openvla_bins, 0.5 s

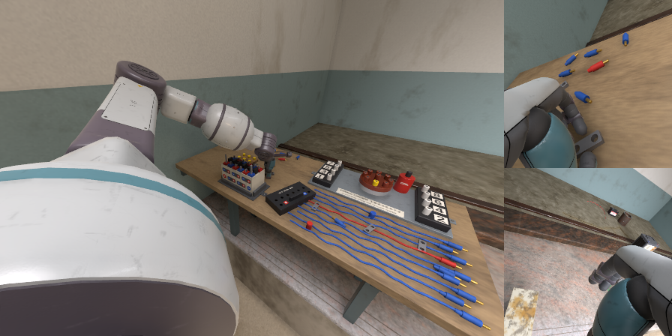R 678 156 10, 0 85 52, 94 -17 29, 119, tips 21 -14 152, 30 130 154, 6 130 155. L 89 33 908, 0 83 55, -10 55 -83, 15, tips 24 -33 133, 26 -83 135, 9 -54 93. Base. Head 70 31. Camera 498, 0 -86 -52

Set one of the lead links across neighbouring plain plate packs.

128 128 128 128 128 128 255 128 128 128 128 128 128 128 128 128 128 130 129 128 128 128 16 128 123 128 128 132 128 128 128 128 128 128 128 128 128
